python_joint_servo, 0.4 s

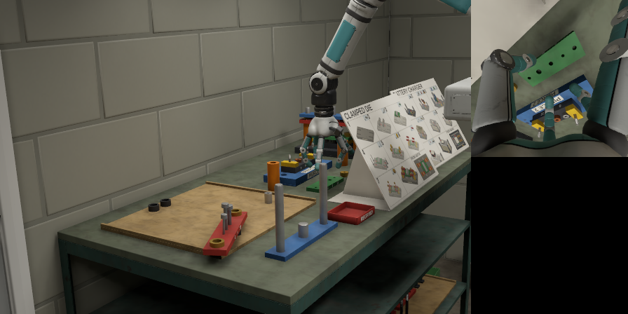R joints 4 52 97 -1 31 -3, 603 -40 77, 0 -1 -100, 100 -1 0, 76, tips 0 -46 147, 113 -37 129, 27 37 147, -27 37 147, -113 -37 129. Torso joints 863. Base. Camera -247 1588 544, 58 -78 -23, -81 -58 -4
arm.servo_j([0.071, 0.909, 1.695, -0.016, 0.540, -0.050])
arm.gripper.move(0.076)
arm.move_thumb(0.000, -0.046, 0.147)
arm.move_index(0.113, -0.037, 0.129)
arm.move_middle(0.027, 0.037, 0.147)
arm.move_ring(-0.027, 0.037, 0.147)
arm.move_little(-0.113, -0.037, 0.129)
torso.move(0.863)
base.move(0.000, 0.000, 0.000)

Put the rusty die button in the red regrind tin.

arm.servo_j([0.071, 0.904, 1.696, -0.016, 0.546, -0.050])
arm.gripper.move(0.077)
arm.move_thumb(0.000, -0.048, 0.147)
arm.move_middle(0.028, 0.039, 0.147)
arm.move_ring(-0.027, 0.038, 0.147)
